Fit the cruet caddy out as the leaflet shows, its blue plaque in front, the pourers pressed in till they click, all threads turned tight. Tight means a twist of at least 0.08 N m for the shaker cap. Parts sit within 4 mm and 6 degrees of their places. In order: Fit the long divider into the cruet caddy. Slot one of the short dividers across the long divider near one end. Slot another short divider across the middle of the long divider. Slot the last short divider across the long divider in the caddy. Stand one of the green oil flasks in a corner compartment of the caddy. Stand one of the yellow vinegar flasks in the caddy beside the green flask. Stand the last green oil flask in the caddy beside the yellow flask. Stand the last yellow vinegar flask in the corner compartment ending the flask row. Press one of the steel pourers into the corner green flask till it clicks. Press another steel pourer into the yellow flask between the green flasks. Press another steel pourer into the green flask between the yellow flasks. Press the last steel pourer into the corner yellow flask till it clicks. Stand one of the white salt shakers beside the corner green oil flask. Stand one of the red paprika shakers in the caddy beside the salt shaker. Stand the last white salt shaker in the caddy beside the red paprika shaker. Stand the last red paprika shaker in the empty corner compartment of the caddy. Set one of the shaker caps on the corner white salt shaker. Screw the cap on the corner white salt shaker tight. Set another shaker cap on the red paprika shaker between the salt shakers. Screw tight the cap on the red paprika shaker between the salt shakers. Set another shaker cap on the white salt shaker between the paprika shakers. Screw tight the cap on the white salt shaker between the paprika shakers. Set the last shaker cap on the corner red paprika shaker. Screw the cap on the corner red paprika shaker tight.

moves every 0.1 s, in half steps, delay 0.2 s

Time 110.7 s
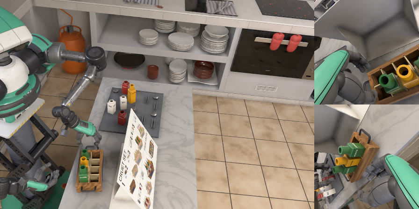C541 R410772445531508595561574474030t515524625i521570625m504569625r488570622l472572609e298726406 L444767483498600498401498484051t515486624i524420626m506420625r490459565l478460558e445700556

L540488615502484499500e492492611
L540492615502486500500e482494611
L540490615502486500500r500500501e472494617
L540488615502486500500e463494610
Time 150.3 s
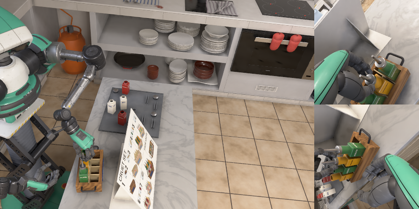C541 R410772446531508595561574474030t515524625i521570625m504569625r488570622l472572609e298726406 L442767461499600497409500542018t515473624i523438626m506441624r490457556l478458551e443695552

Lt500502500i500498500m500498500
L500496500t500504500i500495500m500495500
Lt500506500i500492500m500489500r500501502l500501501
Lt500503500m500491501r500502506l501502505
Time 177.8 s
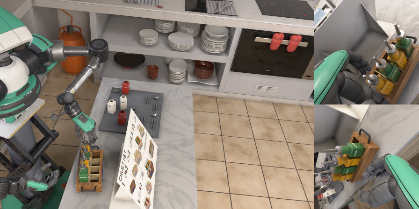C541 R410772445531508595561574474030t515524625i521570625m504569625r488570622l472572609e298725406 L440764484500600496410502544036t515479624i524427626m506428625r490459564l478460557e445699577

L517488592496540493500r500501501
L516498594495540495500
L519504593495540495500l500501501
L519508593495538495500
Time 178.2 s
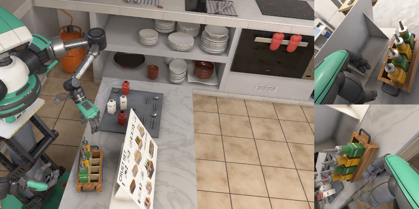C541 R410772446531508595561574474030t515524625i521570625m504569625r488570622l472572609e298725406 L443757498504600493423507563046t515484624i524422626m507423625r490459565l479460559e439696600

L519508593495540495500
L518508595495540497500
L519508593493540496500
L521508593493540496500
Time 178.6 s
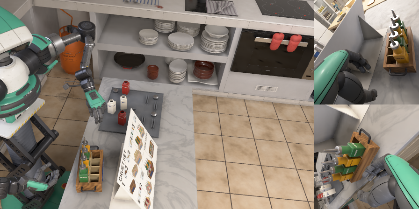C541 R410772446531508595561574474030t515524625i521570625m504569625r488570622l472572609e298725406 L447758517506599488443513581046t515484624i524422626m507423625r490460566l479461560e419702626

L521508593493540496500
L521508593492540498500
L521508593492540498500e452516513
L521508593492542498500e470518507
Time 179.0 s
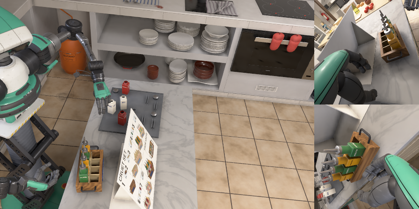C541 R410772446531508595561574474030t515524625i521570625m504569625r488570622l472572609e298725406 L451759535505598482467519593046t515484624i524422626m507423625r490460566l479461560e399706638

L521510591492542500500e491510502
L519512591492542500500e507502498
L519514591494542501500
L519518591493542502500
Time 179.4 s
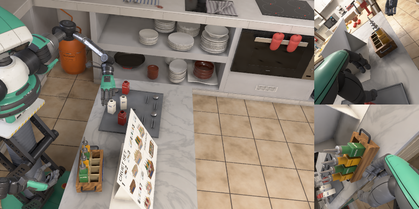C541 R410772446531508595561574474030t515524625i521570625m504569625r488570622l472572609e298725406 L455761553502597475493525596046t515484624i524422626m507423625r490460566l479461560e391709640

L520526589493542502500
L517538576493540502500
L512552554495532503500
L508550529497522503500
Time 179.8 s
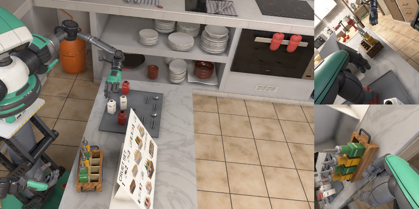C541 R410772446531508595561574474030t515524625i521570625m504569625r488570622l472572609e298726406 L459764571494595469519531593046t515484624i524422626m507423625r490460566l479461560e395708639

L503530511500512502500
hold
hold
L498498500
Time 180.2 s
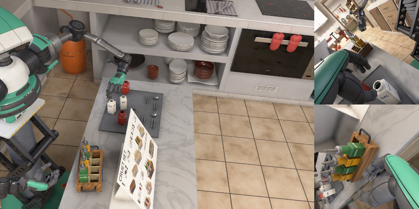C541 R410772446531508595561574474030t515524625i521570625m504569625r488570622l472572609e298726406 L461773579488594467533535588046t515484624i524422626m507423625r490460566l479461560e404707635

L500502500
L502522499502502500500
L503542495502504500500
L503552495500504500500
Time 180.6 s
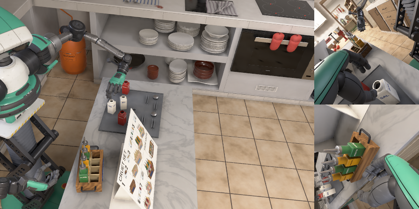C541 R410772446531508595561574474030t515524625i521570625m504569625r488570622l472572609e298726406 L460773579488594468534534588046t515484624i524422626m507423625r490460566l479461560e404707635

L500548498
L500530500
hold
L500500500
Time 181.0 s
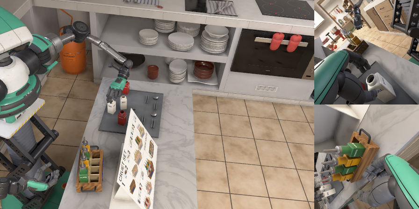C541 R410772446531508595561574474030t515524625i521570625m504569625r488570622l472572609e298726406 L461782578487594468535534587046t515484624i524422626m507423625r490460566l479461560e409707633

Lt500497500i500504500m500502500
Lt500495500i500506500m500505500
Lt500495500i500506500
Lt500496500i500506500m500505500
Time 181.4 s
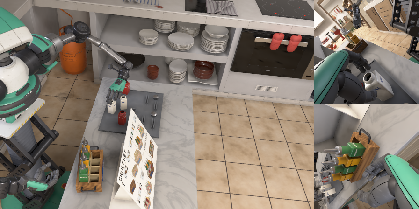C541 R410772446531508595561574474030t515524625i521570625m504569625r488570622l472572609e298726406 L461784578488594468536534587045t515483624i524423626m507423625r490460566l479461560e410707632

Lt500496500i500506500m500505500
Lt500496500i500506500m500505500
Lt500501500m500505500
Li500501499m500505500
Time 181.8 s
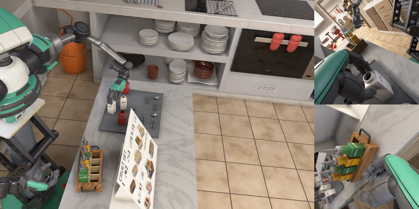C541 R410772446531508595561574474030t515524625i521570625m504569625r488570622l472572609e298726406 L461784578488594468536534587033t515479624i524431626m506430625r490460566l479461560e410707632

Lt501495499i500504499m500501500
Lt501486497i499507498m500503498r500500498l500499498
Lt502479495i499510498m499506497r500500497l501500497
Lt502478494i498511497m499509496r500500497l501499497
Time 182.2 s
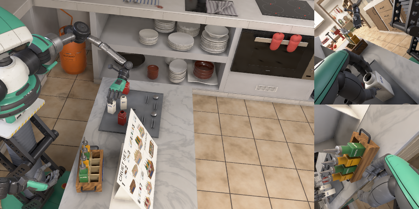C541 R410772446531508595561574474030t515524625i521570625m504569625r488570622l472572609e298726406 L461783578488594468536534587031t515480625i524433626m507434626r490460566l479461560e410707632

Lt502479495r500500497l501499497
Li498512497m500510496r500500497
Lr500500497l500500498
Lr500500497l500500498
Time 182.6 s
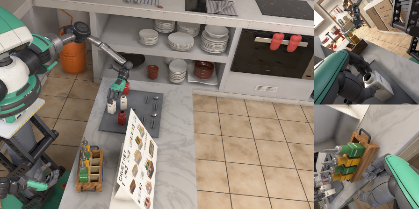C541 R410772446531508595561574474030t515524625i521570625m504569625r488570622l472572609e298726406 L461784578488594468536534587028t515477624i524434626m506433625r490460562l479460556e410707632

hold
Lr500499497l500499498
L499484494500498500500
L500454484500496500500
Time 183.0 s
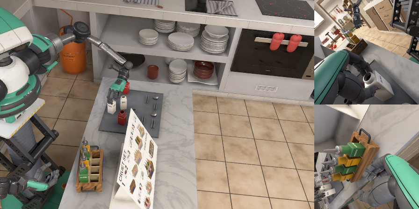C541 R410772446531508595561574474030t515524625i521569625m504569625r488570622l472572609e298726406 L461784578488594468536534587028t514477624i524434626m506433625r490460559l479460553e410707632

L498434458500494500500r500499499l500499499
L497434427500490500500
L494446404500488500500
L495456394500486500500r499499499l500500499
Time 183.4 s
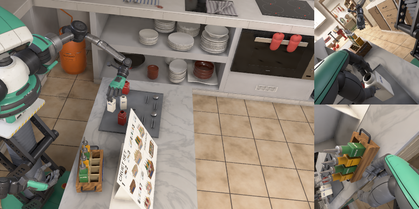C541 R410772446531508595561574474030t515524625i521570625m504569625r488570622l472572609e298726406 L461775573489594468533534588028t514477624i524434626m506433625r490459557l478458552e407707634

L494464389498488500500
L494470388498488500500
L494472388499486498500
L494472388499486498500
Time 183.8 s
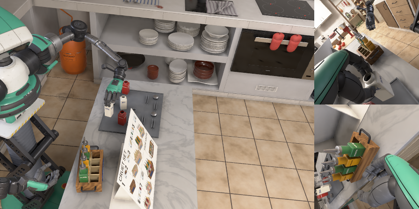C541 R410772446531508595561574474030t515524625i521570625m504569625r488570622l472572609e298726406 L460766551491594467525534591028t514477624i524434626m506433625r490458556l478458551e408706634

L494472388499486498500
L494472388498486500500
L494472388498486500500
L494472388499486498500e554478453
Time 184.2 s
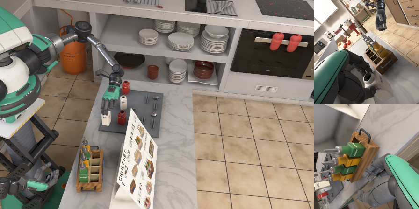C541 R410772446531508595561574474030t515524625i521570625m504569625r488570622l472572609e298726406 L459761529495594467517533593028t514477624i524434626m506433625r490458556l478458551e415704629

L494470388499488498500e559468442
L494470388500486498500
L495472386500486498500
L493474385499486498500
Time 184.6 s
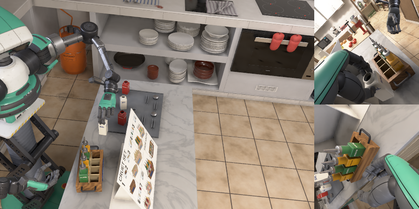C541 R410772446531508595561574474030t515524625i521570625m504569625r488570622l472572609e298725406 L458755507498594466509534594028t514477624i524434626m506433625r490458556l478458551e426700620

L494472388499486498500e545436406
L494472388499486498500e536420391
L496474388500486498500e524408376
L497478386500486498500t504479495r500499500e509410367
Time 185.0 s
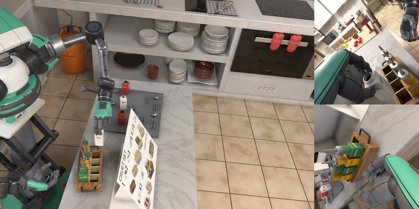C541 R410772446531508595561574474030t515524625i521570625m504569625r488570622l472572609e298725406 L456750484502594466500534594028t514477624i524434626m506433625r490458556l478458551e436690603

L497486386500486498500e495416359
L496496388499486498500
L497516411499488498500
L500536447
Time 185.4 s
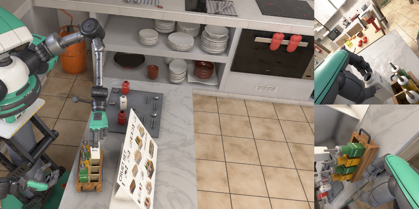C541 R410772446531508595561574474030t515524625i521570625m504569625r488570622l472572609e298725406 L455746462505594467492533594028t515477624i524434626m506433625r490457556l478458551e439674578

L503538480500496498500
L505522497
hold
hold
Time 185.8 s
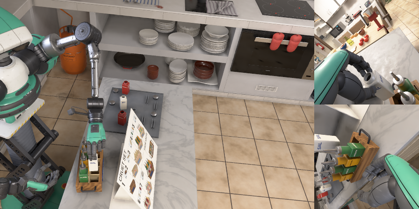C541 R410772445531508595561574474030t515524625i521570625m504569625r488570622l472572609e298725406 L454752452507594467488533594027t515477624i524434626m506435624r490457556l478458551e437670560

hold
L495514495498506500500
L494530492498510500500
L497546495500508500500
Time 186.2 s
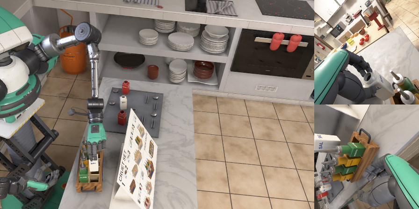C541 R410772446531508595561574474030t515524625i521570625m504569625r488570622l472572609e298725406 L455753452507594467489534593027t515477624i524434626m506435624r490457556l478458551e437669559

L500552498500504500500
L500556500t501479495m500507498
L498550501
L498530500
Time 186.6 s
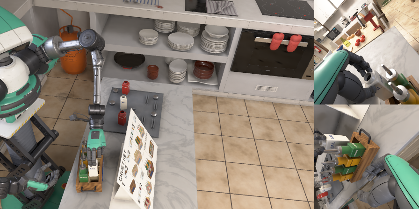C541 R410772446531508595561574474030t515524625i521570625m504569625r488570622l472572609e298725406 L454762451505594466493534594027t515477624i524434626m506435624r490457556l478458551e440678559

L500512500
hold
hold
hold
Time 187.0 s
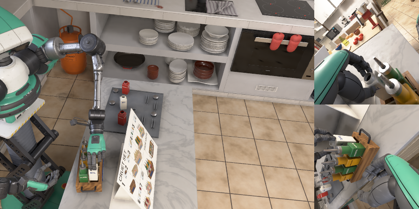C541 R410772446531508595561574474030t515524625i521570625m504569625r488570622l472572609e298725406 L454768451505594466493534594027t514477625i524434626m507435624r490457556l478458551e442682557

hold
L498502500500496500500
L498506500500494500500e490482481
L498508500502494499500e489482477
L500508502502496499500e492488484
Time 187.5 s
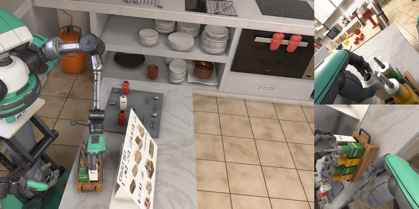C541 R410772446531508595561574474030t515524625i521570625m504569625r488570622l472572609e298725406 L454768451506594466492534594027t514477625i524434626m507435624r490457556l478458551e441681556

L500508502
L500512502
L500510500
L500510500
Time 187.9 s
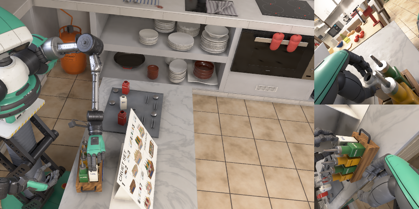C541 R410772446531508595561574474030t515524625i521570625m504569625r488570622l472572609e298725406 L454770451507594467490533594027t514477625i524434626m507435625r490457556l478458551e440679553

L500510500
L500512500
L500510500
L500510500
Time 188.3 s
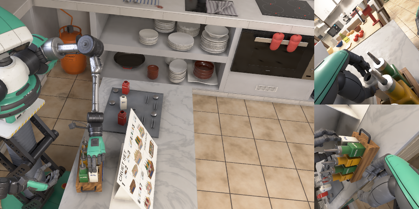C541 R410772446531508595561574474030t515524625i521570625m504569625r488570622l472572609e298725406 L454773451507594467490533594027t514477625i524434626m507435625r490457556l478458551e440680552

L500510500
L498512501e506516501
L498512501e506516501
L500510502t503479494e505514503
